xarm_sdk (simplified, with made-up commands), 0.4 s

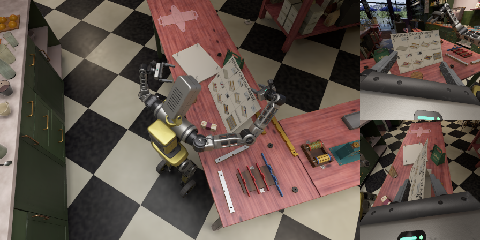R 557 -246 1331, 31 81 -49, 95 -29 12, 51. L 291 270 1281, 60 -79 -11, -79 -57 -23, 110. Base. Camera -414 -574 2547, 33 37 -87, 71 -71 -3
right.set_servo_cartesian([557.4, -246.5, 1330.6, 166.5, -59.5, 84.7])
right.set_gripper_position(395)
left.set_servo_cartesian([291.3, 269.6, 1281.2, -116.1, -75.2, -117.5])
left.set_gripper_position(850)
base.move(0.0, 0.0, 0.0)

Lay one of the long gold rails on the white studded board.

right.set_servo_cartesian([620.2, -286.3, 1311.0, 169.4, -53.7, 66.0])
left.set_servo_cartesian([291.6, 269.8, 1281.5, -116.1, -75.2, -117.5])
base.move(0.1, 0.0, 0.0)
